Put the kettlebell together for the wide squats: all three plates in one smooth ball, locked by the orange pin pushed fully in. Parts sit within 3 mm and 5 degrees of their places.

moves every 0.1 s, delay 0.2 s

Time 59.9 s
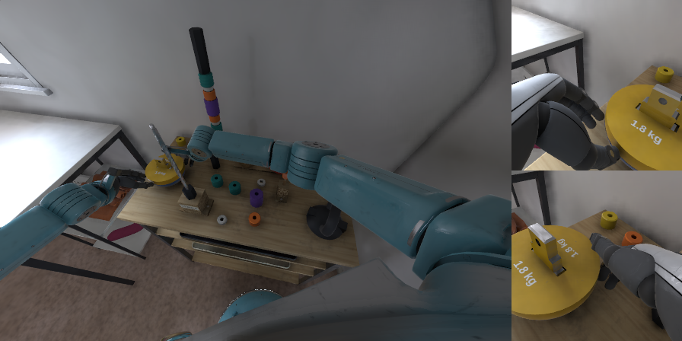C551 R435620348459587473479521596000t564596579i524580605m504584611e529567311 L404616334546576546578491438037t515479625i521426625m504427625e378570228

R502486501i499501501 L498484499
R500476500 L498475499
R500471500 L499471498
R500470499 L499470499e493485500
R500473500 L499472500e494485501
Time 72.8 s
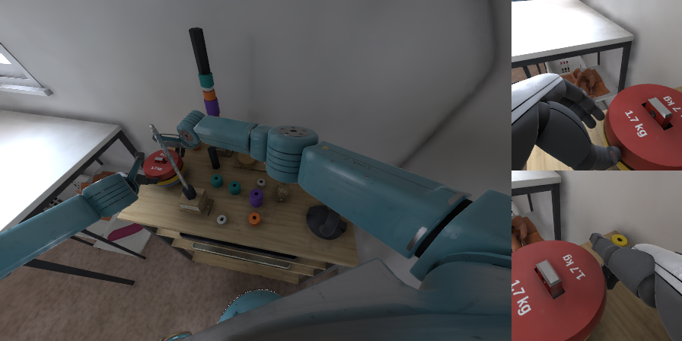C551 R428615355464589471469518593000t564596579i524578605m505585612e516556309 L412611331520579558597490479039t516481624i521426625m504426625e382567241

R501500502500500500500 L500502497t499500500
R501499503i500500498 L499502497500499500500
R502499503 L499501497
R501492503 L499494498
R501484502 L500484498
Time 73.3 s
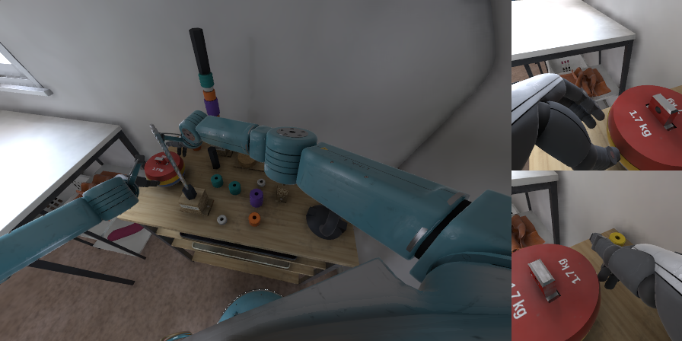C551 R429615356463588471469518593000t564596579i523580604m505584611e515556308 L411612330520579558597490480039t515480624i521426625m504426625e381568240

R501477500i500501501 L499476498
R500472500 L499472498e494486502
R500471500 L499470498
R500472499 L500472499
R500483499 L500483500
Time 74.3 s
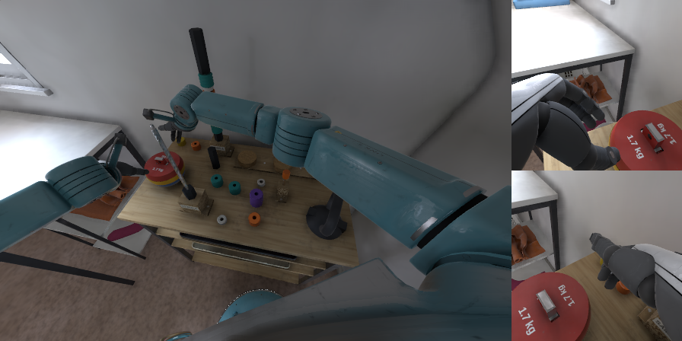C551 R429599357463588471470518594000t564596579i523581605m505584611e520549313 L411595329520579558597490480039t515480624i521426625m504426625e379561241

R500500500t512465523i499510516m500506506
Rt497434539i498519518m499512510
Rt461414538i499522510m499517511
Rt442425521m499515507
Ri499504500
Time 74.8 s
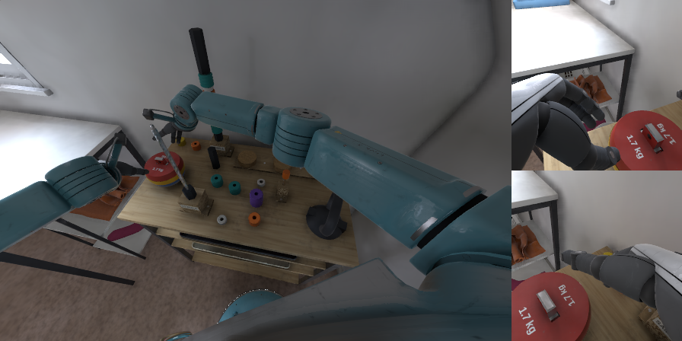C551 R429599357463588471469518594032t571549611i522598623m504594620e519549313 L411595329520579558597490480039t515480624i521426625m504426625e379561241

Ri499499501m500503501
Rt492493498i500499501
hold
R501498500500499499500t498502500i500494501m500496500e502495501 L500498501499501500500t500501500i500499500m500498500
R508493499501493499500t499509501i500489501m500491500e512492508 L503487509496507501500
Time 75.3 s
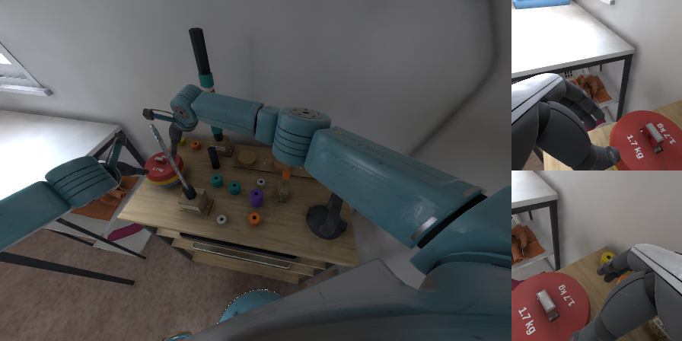C551 R429599357463588471470518594096t516488623i521605624m504606625e519549313 L411595329520579558597490480039t515480624i521426625m504426625e379561241

R516486497503486499500t499513501i500489500m500487500e524492514 L505474518493512502500
R521483497504483499500t500513501i500493499m500487500 L507467523492515503500t500501500i500499500
R521482496504482499500i500492499m500487500 L507466523491516503500
R520483496503482499500i500489500m500488501 L507466522491517504500
R520483496503483499500t500502498i500495500m500495500 L507467522492517504500e508475521
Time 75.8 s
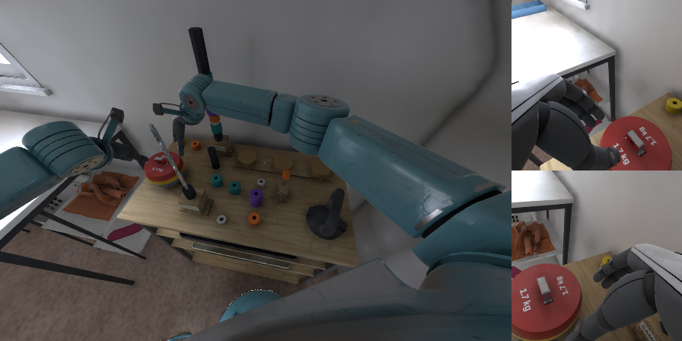C551 R437592355472591469449514585071t515504626i521590625m504589625e530546319 L414583337528586543592490461041t515481624i521425625m504425625e380553249

R521483496503483500500t500507499i500495500m500496500 L507468522492517505500
R521483496504482500500t500501500i500498500 L507467522492517506500
R521482496504482500500t500501500i500496500m500498500 L508466523493516506500
R522482496503483500500t500504500i500499500 L509465524494516506500
R523482496502485501500t500503500i500499500 L509465523494515507500
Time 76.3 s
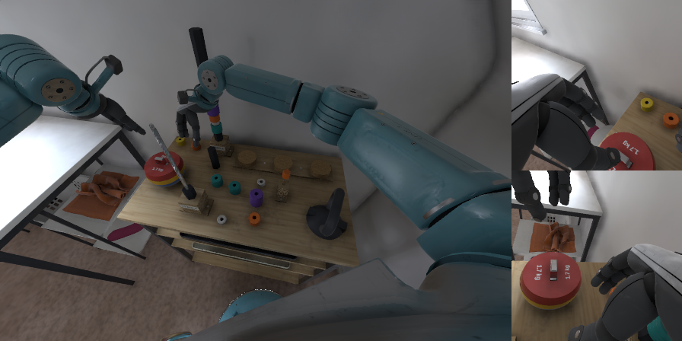C551 R448584353482593468427509567059t515508624i521582625m504582625e539544322 L417567347530593523578490438042t515481624i521425625m504424625e385542258

R521483496502487501500t500503500i500499500m500499500 L508468521495513506500
R513490497502492500500t500501500i500501500m500500499 L505480513
Rt500502500m500501500 L501493504500502501500
R499500500m500501500
hold
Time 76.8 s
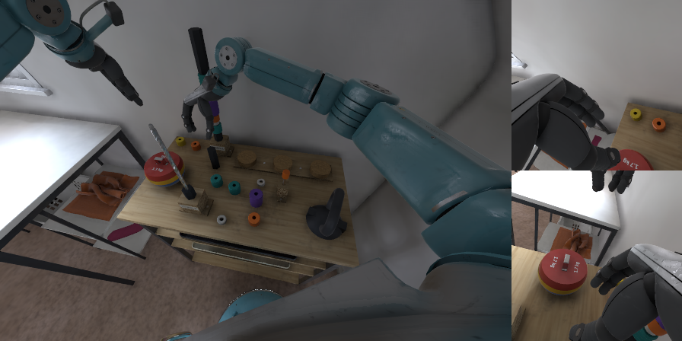C551 R457576351488594469414505550055t515511624i521581625m504581625e548542324 L421552356525596509564490424042t515481624i521425625m504424625e396530270

hold
hold
B499502497
B495505488
B489510475
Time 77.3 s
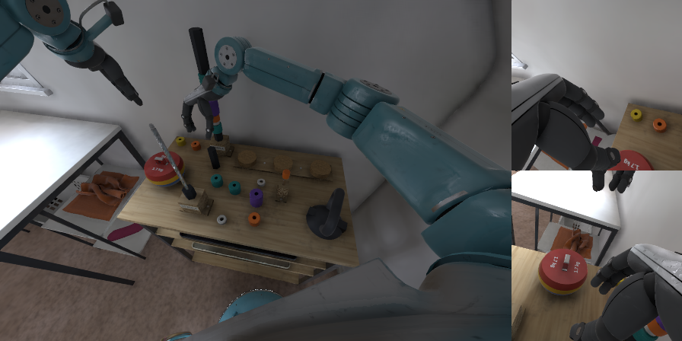C551 R457576351488594469414506550054t515512624i521581625m504581625e548542324 L421553356525596509564491424042t515481624i521425625m504424625e396530270

B484516461
B480521450
B477525441
B474528434
B472530429
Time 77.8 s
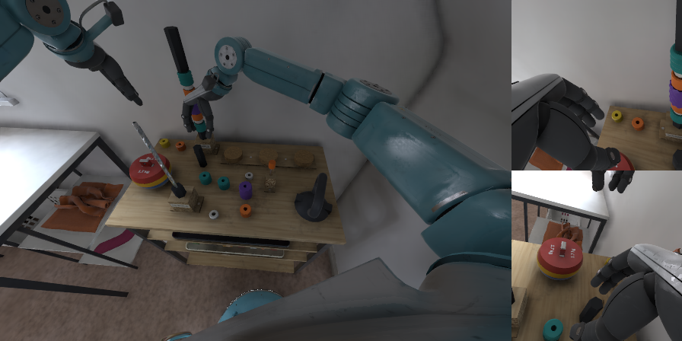C551 R457576351488594469414506550054t515512624i521581625m504581625e548542323 L421553356525596509564491424042t515481624i521425625m504424625e396530270

B471531427
B472531428
B473529431
B475527436
B478524443
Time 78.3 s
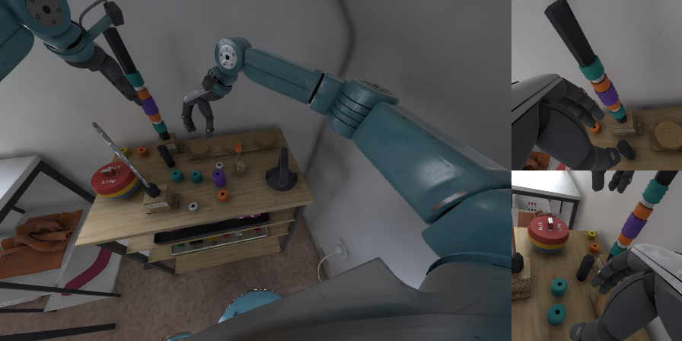C551 R457576352488594469414506550054t515512624i521581625m504581625e546542327 L421552356525596509564491424042t515481624i521425625m504424625e395530269

B481519453
B486514465
B491509478
B496504491
hold
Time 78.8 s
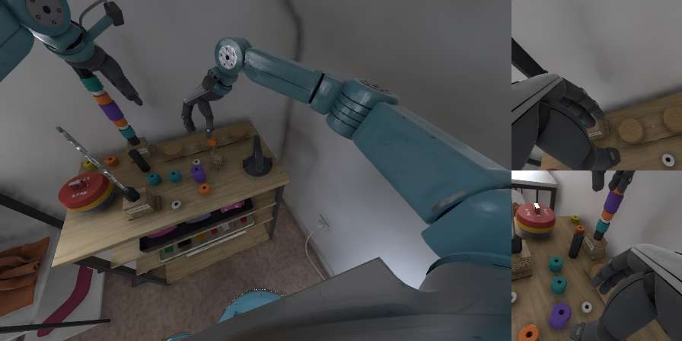C551 R457576352488594469414506550054t515512624i521581625m504581625e548542324 L421552356525596509564491424042t515481624i521425625m504424625e396530270

hold
hold
hold
R513505503503496501500 L511510503500505502500
R525510507506492503500 L523520507499511503500
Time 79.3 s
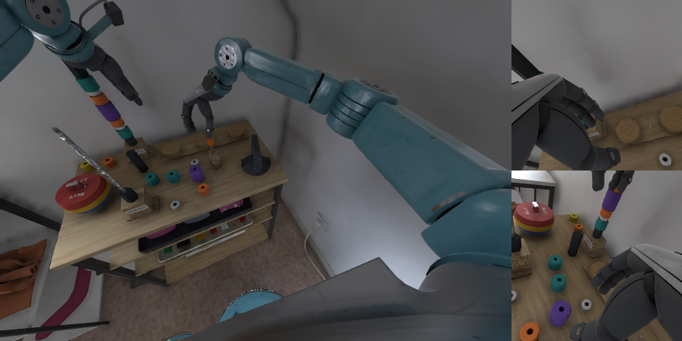C551 R457576352488594469414506550054t515512624i521581625m504581625e548542324 L421553356525596509564491424042t515481624i521425625m504424625e396530270

R532512510508490504500 L530525509499515505500
R532511509508488504500 L529524509499516505500
R530511508509488505500 L527523508499516505500
R529511508509488505500 L526523508500516505500
R529511508508488505500 L525522508500517505500
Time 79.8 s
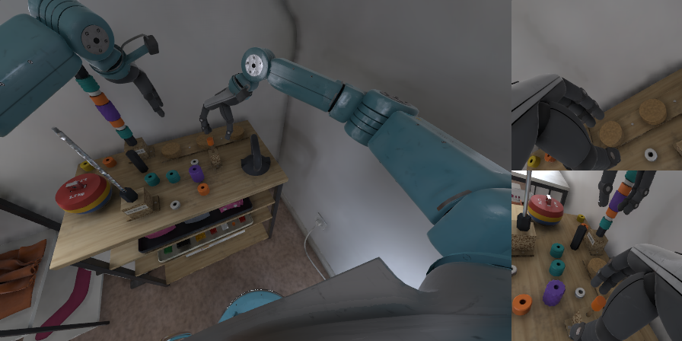C551 R471581356487597479407495535054t515512624i521581625m504581625e559547323 L432563359519598503546494412042t515481624i521425625m504424625e401535273

R528510508507488506500 L525522507500517505500
R528511508507488506500 L524521507501516505500
R529511508508488506500e520509493 L525521507501516505500
R529511508507488507500e518508493 L525522506501516505500
R529511509507488507500 L526522506502516505500
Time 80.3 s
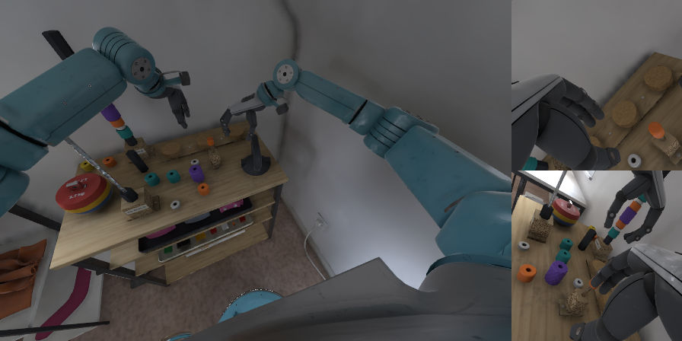C551 R486587360480597490403481512054t515512624i521581625m504581625e572555320 L446575363509600499518497402042t515481624i521425625m504424625e408540277

R528513508507488507500 L525522507502516505500
R526512507506489507500 L523521506502514504500e515506506
R517508505503493504500 L514512504502509502500
L505504502
hold
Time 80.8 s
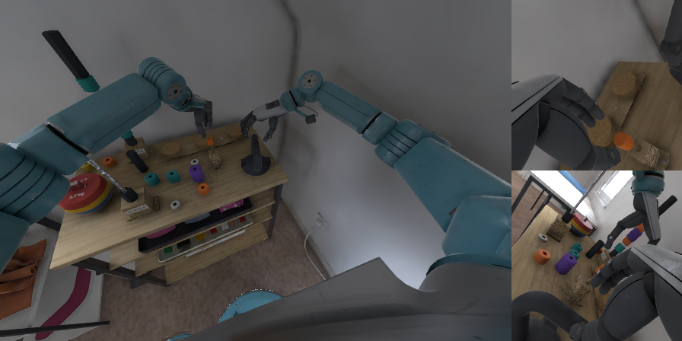C551 R500593365468595496406468489054t515512624i521581625m504581625e580560316 L458586366500600500490500401042t515481624i521425625m504424625e416544281

hold
R498511500 L499506499
R496523499 L499512499
R495528499 L499518500499499500500
R496526500 L500520500
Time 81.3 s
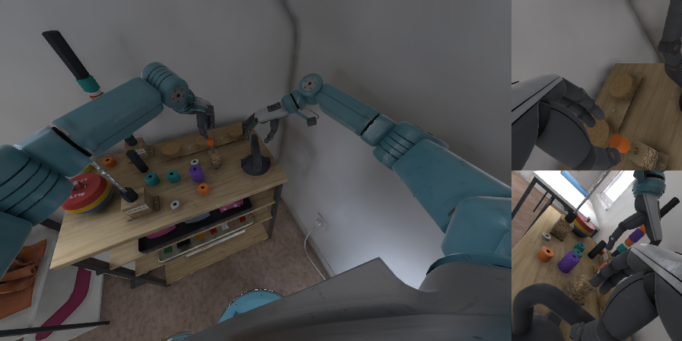C551 R500596365468595496406468489054t515512624i521581625m504581625e579561316 L458588367501600501489501401042t515481624i521425625m504424625e416545281

R497522500 L500520500
R497518500501501501500 L499517500
R498510500 L499510500500500501500
R499504499500500500500
R500500500
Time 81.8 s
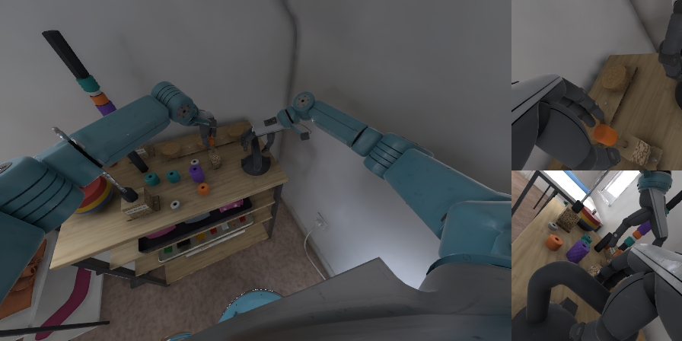C551 R498608365468595497406467489054t515512624i521581625m504581625e576567315 L458598366500600500490500401042t515481624i521425625m504424625e418550280

hold
Lt500497500i500503500m500503500
Lt500495500i500505500m500505500
Lt500495500i500505500m500505500
Lt500495500i500505500m500505500
Lt500496500i500505500m500505500
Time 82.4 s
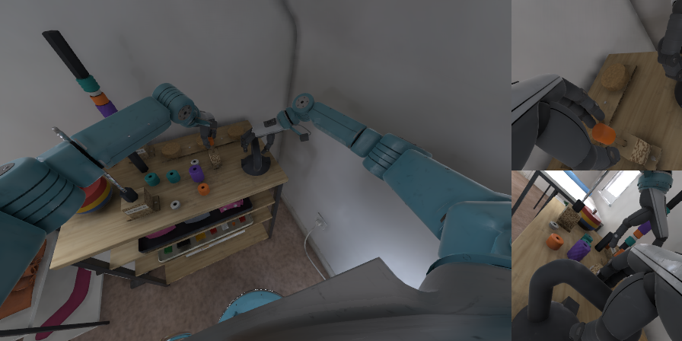C551 R498609365468595496406468489054t515512624i521581625m504581625e576567315 L458598366500600500490500401037t515479624i521427625m504427625e418550280

Lt500496500i500505500m500505500
Lt500496500i500505500m500505500
Lt500496500i500505500m500505500
Lt500495500i500506500m500505500
Lt500495500i500506500m500505500
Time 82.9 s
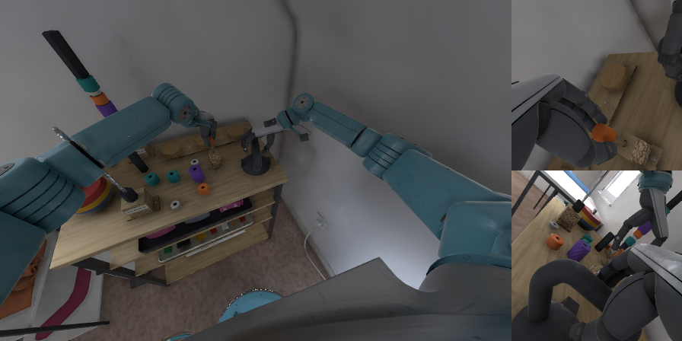C551 R498608365468595496406468489054t515512624i521581625m504581625e576567315 L458598366500600500490500401022t515473624i521435626m504435625e418550280

Lt500501500i500501500m500505500
Lt500494498i500504498m500502499
Lt501487496i500507497m501502498
hold
Lm500503498
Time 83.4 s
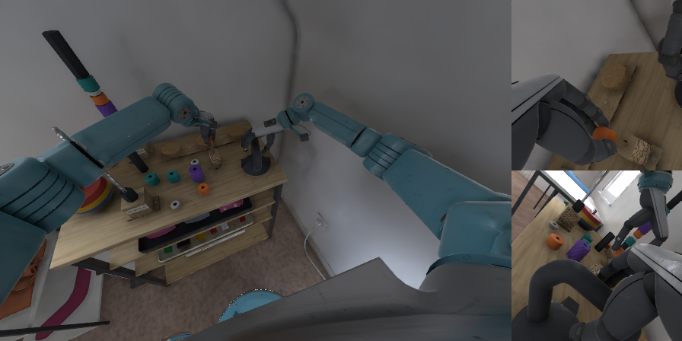C551 R498609365468595496406468489054t515512624i521581625m504581625e576567315 L458598366500600500490500401015t515470625i521440625m504440626e418550280

Li499507498
hold
hold
Rt500505500i500495500m500495500 Lt501488497m501504499
Li499508498
